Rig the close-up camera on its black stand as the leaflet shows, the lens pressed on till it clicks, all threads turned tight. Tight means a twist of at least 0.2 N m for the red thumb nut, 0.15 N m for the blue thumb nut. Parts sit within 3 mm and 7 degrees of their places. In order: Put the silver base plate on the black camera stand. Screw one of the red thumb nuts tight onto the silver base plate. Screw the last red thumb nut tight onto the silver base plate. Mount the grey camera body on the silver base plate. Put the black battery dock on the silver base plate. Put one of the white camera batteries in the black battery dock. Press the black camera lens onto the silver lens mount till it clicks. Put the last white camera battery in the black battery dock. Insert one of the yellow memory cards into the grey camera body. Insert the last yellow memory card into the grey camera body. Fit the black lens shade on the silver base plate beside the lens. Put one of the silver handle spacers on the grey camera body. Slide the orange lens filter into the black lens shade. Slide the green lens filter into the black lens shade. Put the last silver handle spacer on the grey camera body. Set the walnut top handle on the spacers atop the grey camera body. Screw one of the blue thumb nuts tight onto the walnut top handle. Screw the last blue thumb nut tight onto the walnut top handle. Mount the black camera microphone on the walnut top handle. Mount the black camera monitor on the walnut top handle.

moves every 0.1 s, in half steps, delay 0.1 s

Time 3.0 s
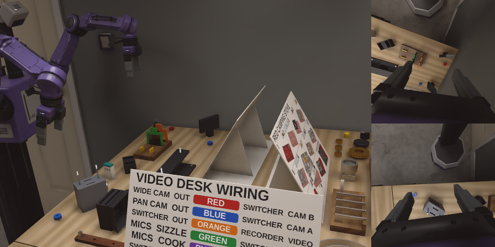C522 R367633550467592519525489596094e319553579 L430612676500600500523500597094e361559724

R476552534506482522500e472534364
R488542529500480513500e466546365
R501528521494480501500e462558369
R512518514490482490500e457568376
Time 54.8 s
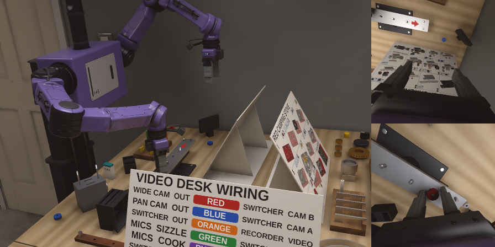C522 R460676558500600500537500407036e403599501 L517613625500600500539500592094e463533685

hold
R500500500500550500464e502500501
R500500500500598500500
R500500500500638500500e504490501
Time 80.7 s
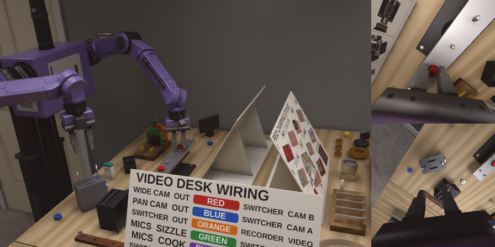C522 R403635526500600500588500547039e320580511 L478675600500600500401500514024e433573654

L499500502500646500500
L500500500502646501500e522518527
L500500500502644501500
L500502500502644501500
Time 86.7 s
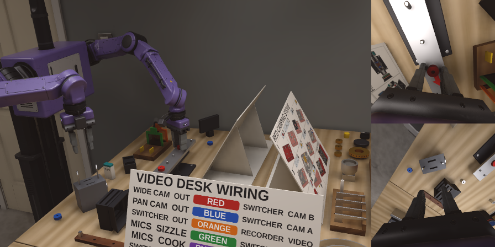C522 R403635526500600500588500547039e320580511 L478675600500600500424500564036e435575656

L502498501500356500500e480488477
L500498500500362497500
L500500500500400500500
hold
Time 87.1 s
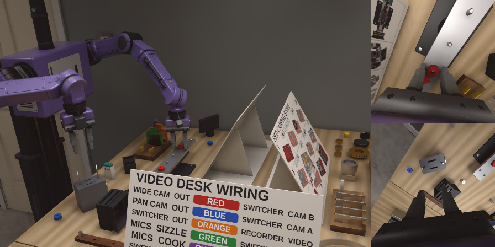C522 R403635526500600500588500547039e320580511 L478675600500600500400500492036e432573652

L500500500500482500500
hold
hold
hold
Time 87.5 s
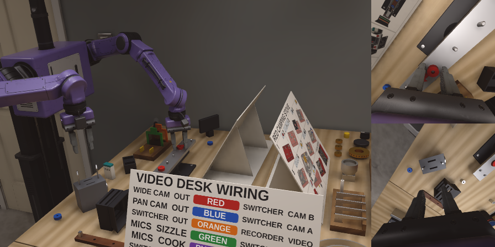C522 R403635526500600500588500547039e320580511 L478675600500600500401500484036e432573652

L500498500500548500464
L500498500500594500500
L502500501500632500500e522508530
L499500502500642500500
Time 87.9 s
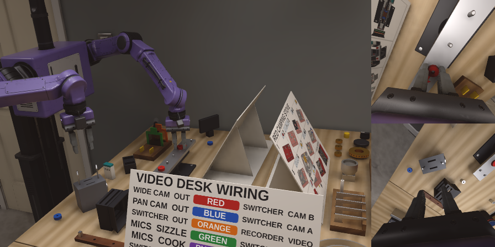C522 R403635526500600500588500547039e320580511 L478675600500600500403500524025e433573653

L499500502500646500500
L499500502500646500500
L500502500500646500500
L500502500502644501500e521522532
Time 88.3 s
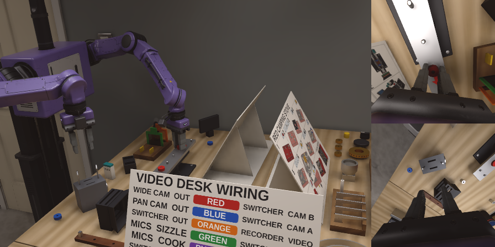C522 R403635526500600500588500547039e320580511 L478675600501600500444500583025e436575657

L500502500502646501500
L500502500500644503500
L500502500500646503500
L500502500500644500500
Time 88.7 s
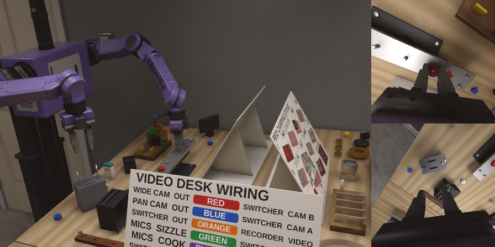C522 R402635526500600500588500547039e320580511 L478675600500600500534500594024e440579662

L500502500500646500500e516526525
L500502500500644500500
L500502500500646500500
L500502500500646500500
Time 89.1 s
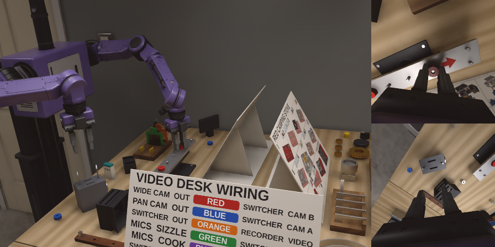C522 R403635526500600500588500547039e320580511 L478675600500600500588500547024e442582665

L500502500500646500500
L500502500500646500500e511528516
L500502500502644501500
L500502500502644501500
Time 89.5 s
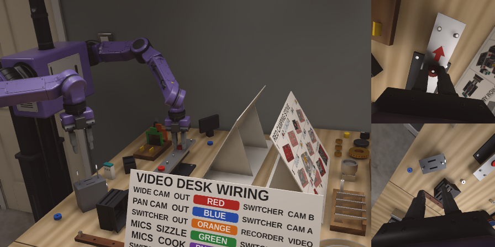C522 R403635526500600500588500547039e320580511 L478675600500600500590500456024e444586669

L500502500502646501500e506526512
L498502499500646500500
L498502499500646500500
L498502499500646500500e503528515
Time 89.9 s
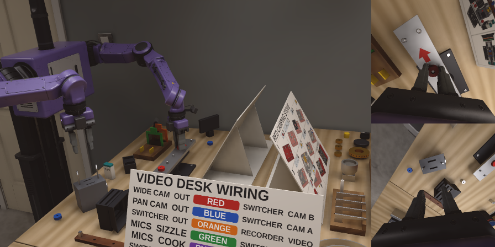C522 R402635526500600500588500547039e320580511 L478675600500600500537500407024e445589671

L497502500502646501500
L499502502502646501500
L499502502502644501500
L499502502500644500500e501522508
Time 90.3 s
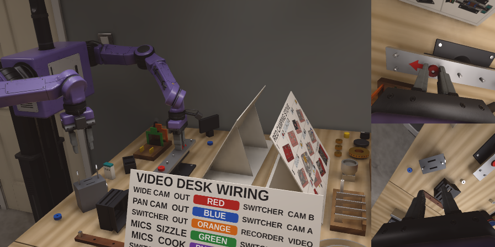C522 R403635526500600500588500547039e320580511 L478675600500600500456500410024e445593672

L499502502500646500500
L499502502500638500500e500526510
L499502502500600500500
hold
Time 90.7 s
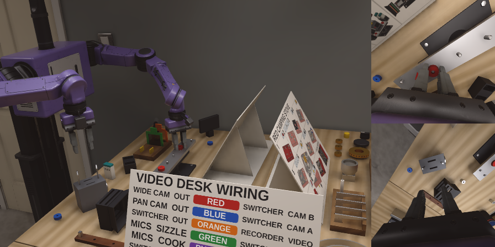C522 R403635526500600500588500547039e320580511 L478675600500600500403500477024e445598674

L499502502500518500500
hold
hold
hold
L499500502500450500511
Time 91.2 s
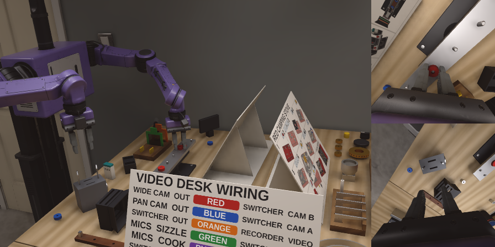C522 R402635526500600500588500547039e320580511 L478675600500600500401500485024e445598674

L499500502500400500500
L499500502500360500500e502482491
L500498500500348500500
L500498500500346500500
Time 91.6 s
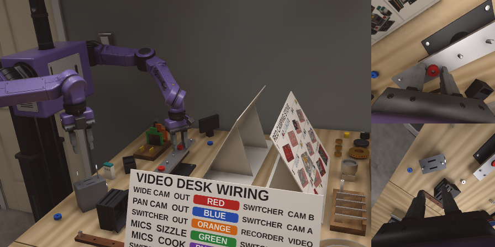C522 R403635526500600500588500547039e320580511 L478675600500600500416500445035e445596673

L500498500500346500500e499478492
L500498500500346500500
L500500500500346500500
L500500500500344500500e497478488
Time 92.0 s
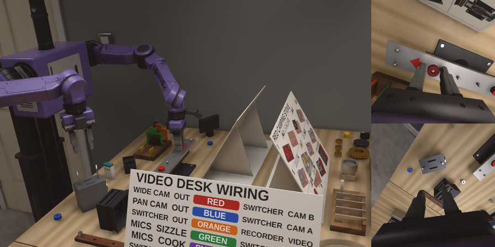C522 R403635526500600500588500547039e320580511 L478675600500600500500500400035e445591672

L500500500500344500500
L500500500500344500500
L500500500500346500500
L500498500500346500500e494478482
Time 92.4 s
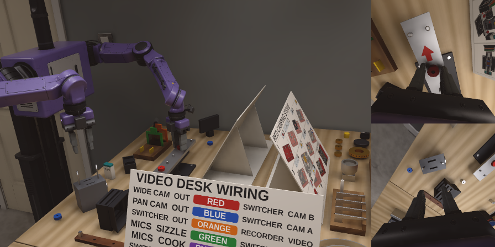C522 R403635526500600500588500547039e320580511 L478675600500600500571500429035e445588670

L500498500500346500500
L499500502500346500500
L502500501500346500500
L500500500500346500500e489480481
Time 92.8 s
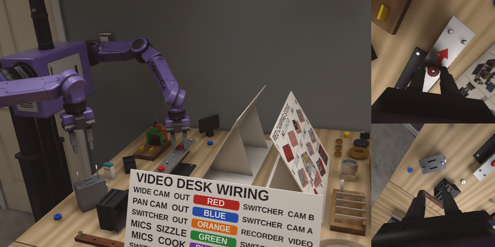C522 R403635526500600500588500547039e320580511 L478675600501600500598499521035e443583666

L500498500499346502500
L500498500500346500500
L500498503500346500500
L500500500500346500500
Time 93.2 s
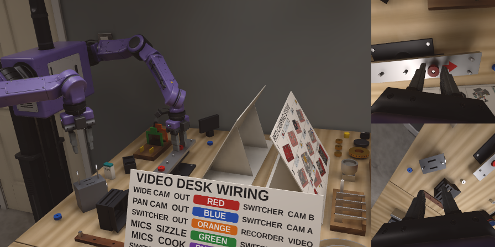C522 R403635526500600500588500547039e320580511 L478675600500600500545500589035e440579662

L500500500500346500500e481480475
L500500500500346500500
L500500500500346500500
L502498501500346500500e480484474
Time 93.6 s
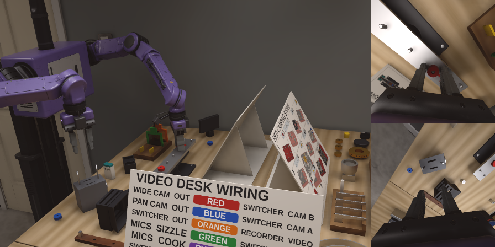C522 R402635526500600500588500547039e320580511 L478675600500600500459500591035e437576658

L502498501498346499500
L500498500500346500500
L500500500500354500500e480490477
L500500500500396500500
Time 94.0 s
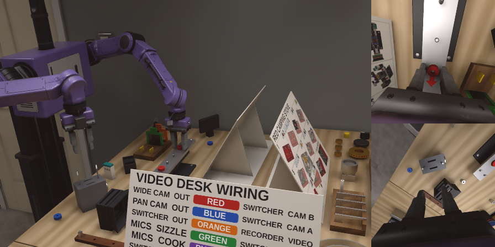C522 R403635526500600500588500547039e320580511 L478675600500600500403500525035e433574653

L500500500501444498500
hold
L500500500500496500500
hold
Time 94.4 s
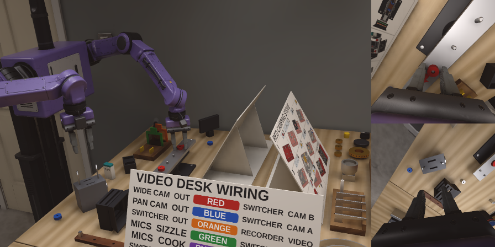C522 R403635526500600500588500547039e320580511 L478675600500600500400500491035e432573652

hold
L499500502500550500465
L499500502500600500500
L499500502500640500500
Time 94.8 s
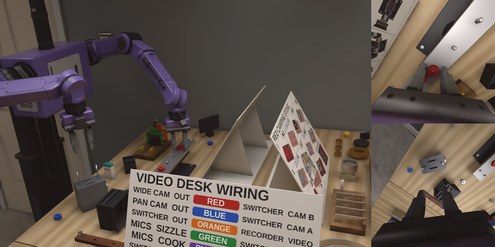C522 R403635526500600500588500547039e320580511 L478675600500600500400500502025e433574653

L499500502500652500500e524512531
L499500502500654500500
L499502502500654500500
L499502502499654502500
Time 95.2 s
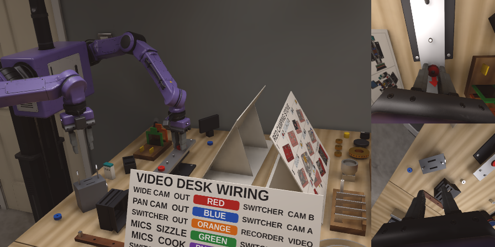C522 R403635526500600500588500547039e320580511 L478675600500600500429500570025e436575657

L500502500499654502500e521522529
L500502500502654501500
L500502500500654500500e521526529
L500502500500654500500
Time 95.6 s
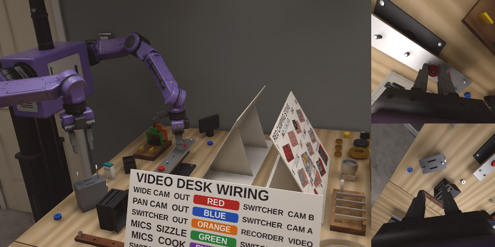C522 R402635526500600500588500547039e320580511 L478675600500600500520500598025e440579662

L500502500500654500500
L500502500502654501500e513530525
L500502500502654501500
L500502500500654500500
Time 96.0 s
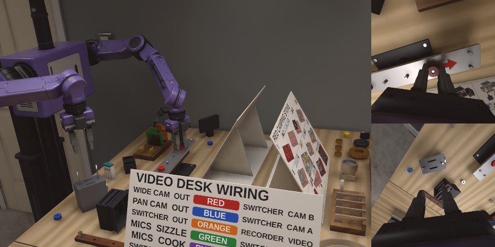C522 R402635526500600500588500547039e320580511 L478675600500600500589500546025e443583666

L500502500500654500500
L500502500500654500500e508526522
L500502500500654500500
L500502500500654500500
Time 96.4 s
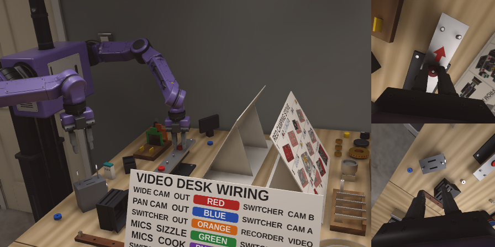C522 R402635526500600500588500547039e320580511 L478675600500600500596500471025e444586668

L500502500500654500500
L499502502502654501500e503526512
L499502502502654501500
L499502502502654501500e503532512
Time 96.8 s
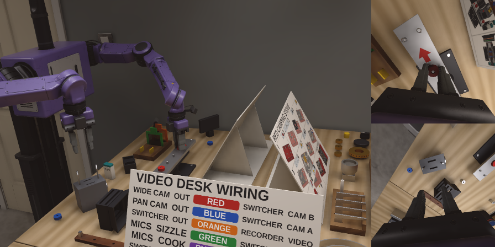C522 R402635526500600500588500547039e320580511 L478676600500600500527500404025e445591671

L499502502500654500500
L499502502500656500500
L499502502500656500500e502526507
L499502502500656500500
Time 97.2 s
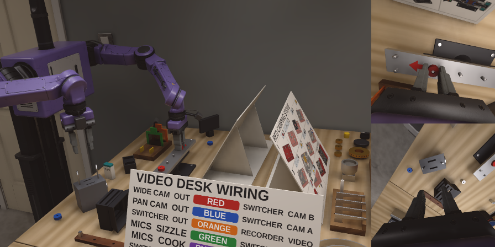C522 R402635526500600500588500547039e320580511 L478676600500600500452500412025e445594673

L499502502500646500500
L499502502500604500500
L499502502500556500500
hold
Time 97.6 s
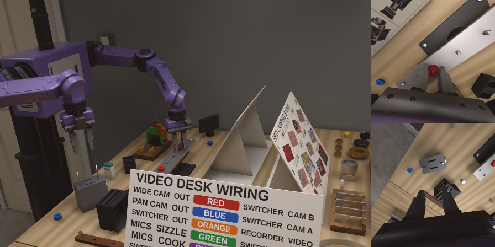C522 R403635526500600500588500547039e320580511 L478676600500600500402500480025e446598674

hold
hold
L499500502500454500511e501500498
L499500502501408498500
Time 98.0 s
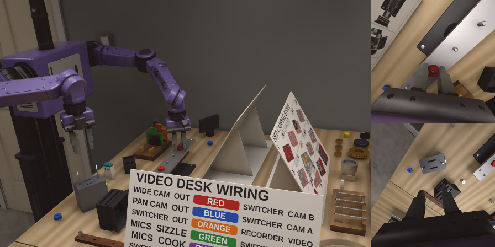C522 R403635526500600500588500547039e320580511 L478676600500600500401500484025e445598674

L500500500501370498500
L500498500500360500500e500480490
L501498498500356500500
L500498500500356500500e498484496
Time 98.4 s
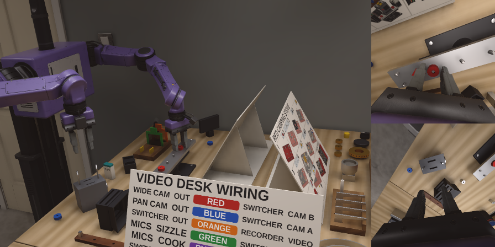C522 R403635526500600500588500547039e320580511 L478676600500600500427500432036e445595673

L500500500500356500500
L499500502500356500500
L500500500500356500500
L500498500500356500500e497478490
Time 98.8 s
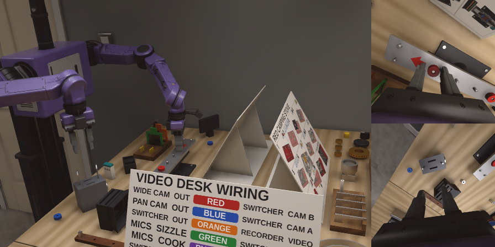C522 R403635526500600500588500547039e320580511 L478676600500600500501500400036e445592672

L500498500500358500500
L500500500500358500500
L500500500500358500500
L500500500500364500500e494480485
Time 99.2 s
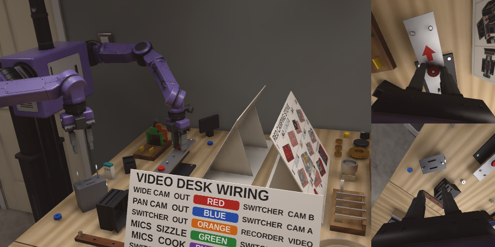C522 R403635526500600500588500547039e320580511 L478676600500600500574500433036e445588670

L500498500500402500500
L499500502500446500500
hold
hold
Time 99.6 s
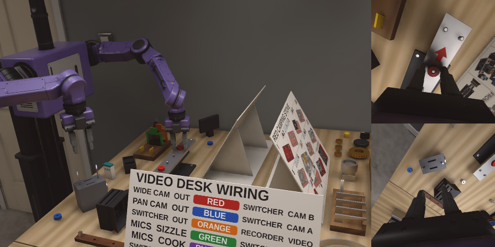C522 R402635526500600500588500547039e320580511 L478676600500600500599500489036e444585668

hold
hold
L500500500500550500464
L501500498500598500500
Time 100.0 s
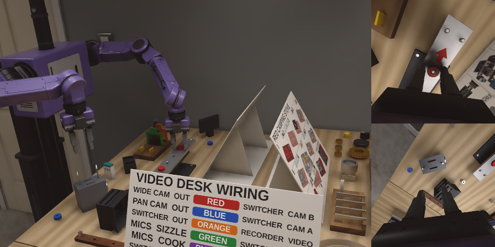C522 R403635526500600500588500547039e320580511 L478676600500600500600500491036e444585668

L501500498500638500500e507528513
L500500500502648501500
L498500499502650501500
L498500499500650500500
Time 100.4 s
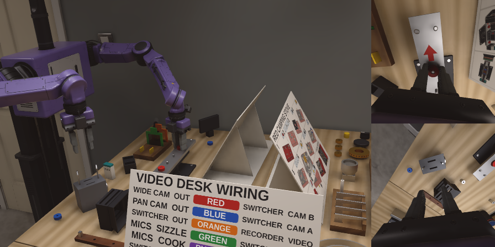C522 R403635526500600500588500547039e320580511 L478676600500600500559500419026e445589670

L498500499500652500500e504526511
L498500499500652500500
L500502500500652500500
L500502500502644501500e499526507
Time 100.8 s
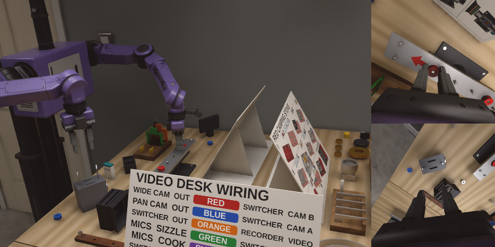C522 R403635526500600500588500547039e320580511 L478676600500600500477500403026e445593672

L500502500500604500500
L500502500500558500500
hold
hold
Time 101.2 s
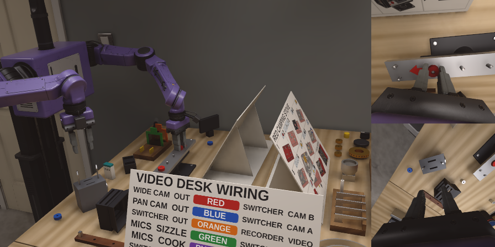C522 R402635526500600500588500547039e320580511 L478676600500600500436500423024e445596673

hold
hold
L500502500500502500515
hold
hold
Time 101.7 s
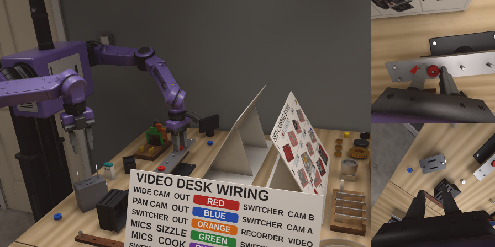C522 R402635526500600500588500547039e320580511 L478676600500600500436500423039e445596673

hold
L499490502
L499476502
L500458500
L500444500
